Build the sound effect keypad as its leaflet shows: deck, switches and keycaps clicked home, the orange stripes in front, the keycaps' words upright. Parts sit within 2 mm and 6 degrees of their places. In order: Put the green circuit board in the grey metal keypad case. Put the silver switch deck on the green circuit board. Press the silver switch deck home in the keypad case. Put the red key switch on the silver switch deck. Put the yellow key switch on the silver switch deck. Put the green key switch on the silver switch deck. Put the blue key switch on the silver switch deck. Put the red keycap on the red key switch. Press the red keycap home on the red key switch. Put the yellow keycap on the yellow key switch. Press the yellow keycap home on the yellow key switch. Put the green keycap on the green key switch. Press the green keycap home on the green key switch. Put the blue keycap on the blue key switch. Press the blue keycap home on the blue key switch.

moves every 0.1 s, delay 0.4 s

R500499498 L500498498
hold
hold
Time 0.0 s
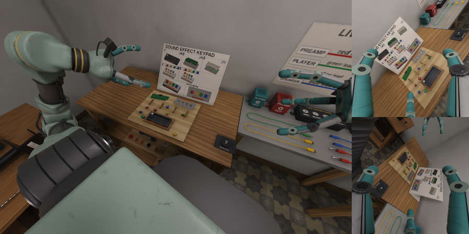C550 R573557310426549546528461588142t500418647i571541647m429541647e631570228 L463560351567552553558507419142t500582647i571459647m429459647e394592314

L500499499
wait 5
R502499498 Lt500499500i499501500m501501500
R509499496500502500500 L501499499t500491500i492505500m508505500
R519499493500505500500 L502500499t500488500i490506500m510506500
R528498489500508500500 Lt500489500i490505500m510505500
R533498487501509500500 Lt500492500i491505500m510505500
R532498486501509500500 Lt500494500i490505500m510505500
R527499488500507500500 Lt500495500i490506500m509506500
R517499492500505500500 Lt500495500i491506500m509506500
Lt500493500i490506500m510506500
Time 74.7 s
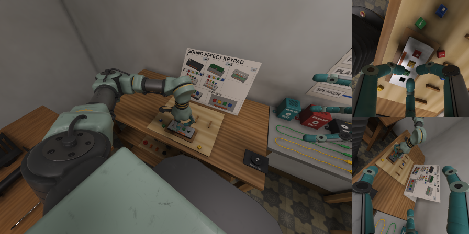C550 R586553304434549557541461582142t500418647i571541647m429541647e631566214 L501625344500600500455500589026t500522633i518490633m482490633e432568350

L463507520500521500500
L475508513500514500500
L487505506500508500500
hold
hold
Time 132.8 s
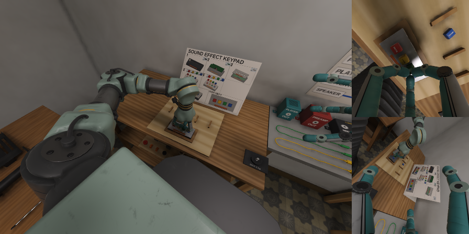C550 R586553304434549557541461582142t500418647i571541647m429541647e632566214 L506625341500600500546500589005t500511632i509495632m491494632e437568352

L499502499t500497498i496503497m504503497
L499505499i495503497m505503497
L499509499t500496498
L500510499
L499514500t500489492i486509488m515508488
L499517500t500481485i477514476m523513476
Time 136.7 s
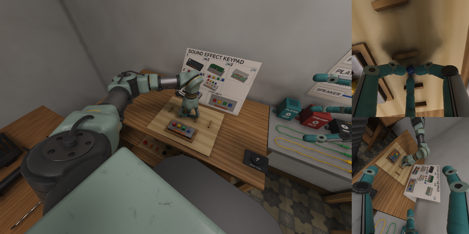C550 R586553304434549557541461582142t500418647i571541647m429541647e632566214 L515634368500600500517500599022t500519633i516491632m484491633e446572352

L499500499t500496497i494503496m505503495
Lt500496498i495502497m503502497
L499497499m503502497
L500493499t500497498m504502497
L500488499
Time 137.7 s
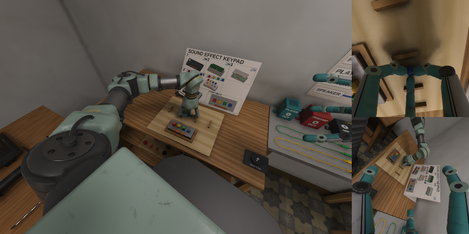C550 R586553304434549557541461582142t500418647i571541647m429541647e632566214 L515633368500600500516499599015t500515633i514492633m487492633e446571352

L497490476500541501500
L497490474500545500500
L497491474500546500500
L497492473500547500500t500497498i495503496m505503496
L497493473500547500500i494503496
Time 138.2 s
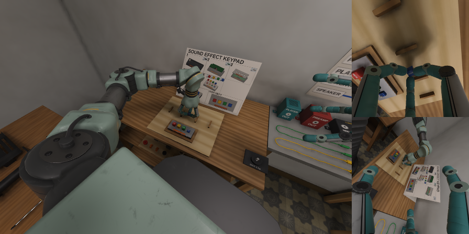C550 R586553304434549557541461582142t500418647i571541647m429541647e631566214 L514628364500600500540500592015t500515633i514492633m487492633e445567353

L497494473500547500500t500496498m506503496
L498496473500547500500
L497497473500546501500
L498498474500545501500
L497499476500541500500
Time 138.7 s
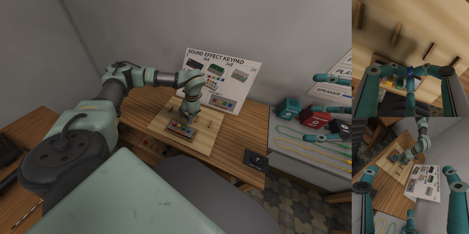C550 R586553304434549557541461582142t500418647i571541647m429541647e632566214 L513624353500600500590500543016t500515633i514492633m487493633e443561354

L498501481500532500500
L498502487500522500500
L499502493500511500500t500497498m505502497
Li495503497m504502497
hold
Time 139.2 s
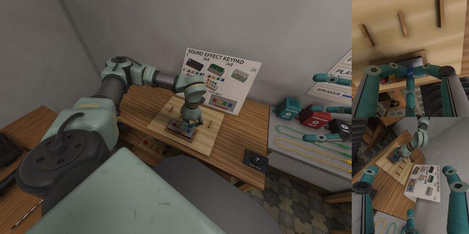C550 R586553304434549557541461582142t500418647i571541647m429541647e632566214 L513624341500600501596500473015t500515633i514492633m487492633e444557355

hold
hold
hold
L498499500
L497500500
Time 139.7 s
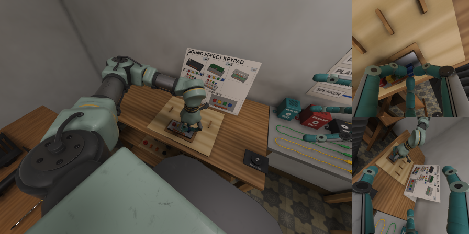C550 R586553304434549557541461582142t500418647i571541647m429541647e631566214 L512625338500600500589500454016t500515633i514492633m487492633e445557355

L497502500500501500500m505502497
L498503499
L499503499
L500503499
L500502499i494503496
L500502499i496502497m504502497
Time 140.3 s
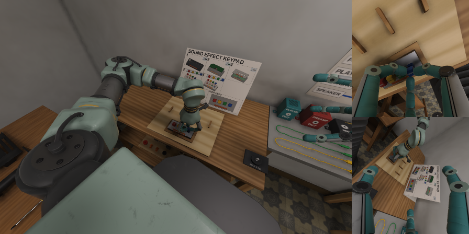C550 R586553304434549557541461582142t500418647i571541647m429541647e631566214 L512625338500600500589500454016t500515633i514492633m487492633e444557355

Lt500499499i499501499m501501499
Lt500501500i501500500m499500500
Lt500502500i502499500m498499500
Lt500504500i503498500m496498500
Li503498500
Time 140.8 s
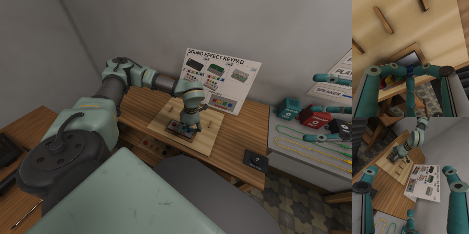C550 R586553304434549557541461582142t500418647i571541647m429541647e631566214 L512627338500600500589500454015t500515633i514492633m487492632e444558355

Lt500503500
hold
hold
L499495500i499500500
L499492500t500495500i496502500m504502500
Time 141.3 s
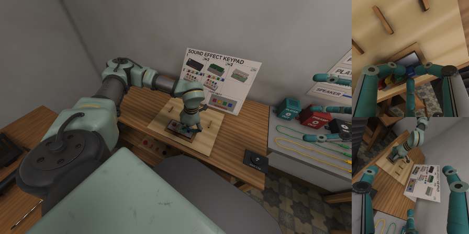C550 R586553304434549557541461582142t500418647i571541647m429541647e631566214 L512627338500600500589500454023t500519633i518490633m483491632e444558354

L500491500
L501493499t500499500i499500500m501500500
Lt500498499i496502498m503502498
Lt500499500i498501500m501501500
Lt500499499i498502499m503501499
Lt500497498i496503497m505502497
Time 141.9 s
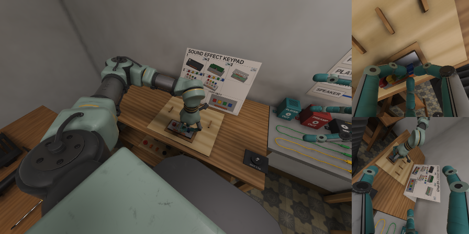C550 R586553304434549557541461582142t500418647i571541647m429541647e632566214 L512625338500600500589500454017t500516633i515491633m486492632e444557355

Lt500500501i500500501m500500501
Lt500497501i498501501m502501501
Lt500497501i498501502m502501502
Lt500495500i496502501m503502501
Lt500495500i496502500m504502500
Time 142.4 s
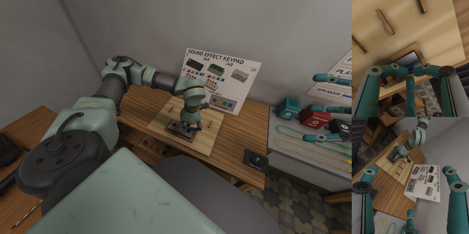C550 R586553304434549557541461582142t500418647i571541647m429541647e631566214 L512625338500600500589500454010t500514631i511494630m489494630e445557355

Lt500496500i495502500m504503500
Lt500495500i495503500m504503500
L499499500t500498499i497502498m503502498
L499502500t500497498i496502497m504502497
L499505499t500497498i496503497
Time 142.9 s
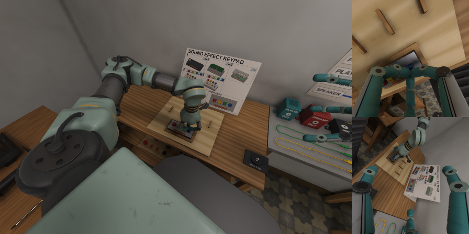C550 R586553304434549557541461582142t500418647i571541647m429541647e631566214 L512625338500600500589500454002t500509632i508495633m492495633e445557355

L499509499
L499510499
L499513499t500493496i491505494m509505494
L499516499t500486489i482511483m519511483
L499516499t500479482i475515471m527516471
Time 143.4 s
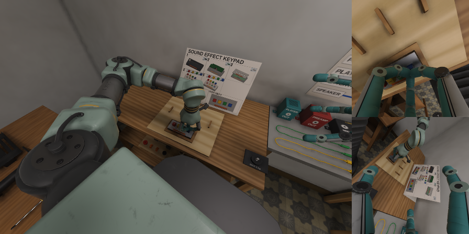C550 R586553304434549557541461582142t500418647i571541647m429541647e632566214 L512626338500600500589500454000t500507633i507496633m493496633e444557355

Li474516471
Li475516472
hold
hold
L498515499
